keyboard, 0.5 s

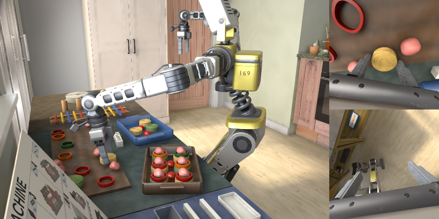R 112 191 1762, 0 100 0, 38 0 92, 110. L -212 467 930, 18 98 -1, 2 0 100, 63. Base. Camera 502, -1 30 95, 100 2 0

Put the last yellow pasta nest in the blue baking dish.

L> f1 x9
